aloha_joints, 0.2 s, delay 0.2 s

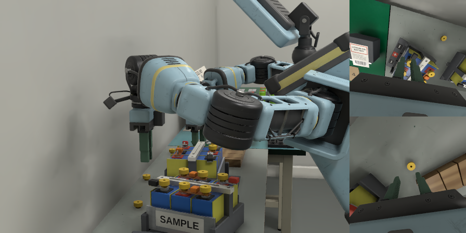R joints 131 40 -106 101 -85 79 69, 528 -200 72, 0 0 -100, -18 -98 0, 42. L joints 138 73 -89 109 100 -103 48, 456 404 202, 0 0 -100, 18 -98 0, 16. Torso joints 328. Base. Camera -34 1432 511, 37 -91 -18, -93 -37 -2
[2.406, 1.270, -1.557, 1.898, 1.737, -1.798, 0.833, 0.14, 2.290, 0.698, -1.842, 1.755, -1.480, 1.385, 1.213, 0.38, 0.328, 0.000, 0.000, 0.000]

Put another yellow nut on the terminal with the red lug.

[2.398, 1.271, -1.562, 1.900, 1.732, -1.790, 0.832, 0.14, 2.240, 0.718, -1.856, 1.722, -1.519, 1.345, 1.087, 0.38, 0.333, 0.000, 0.000, 0.000]
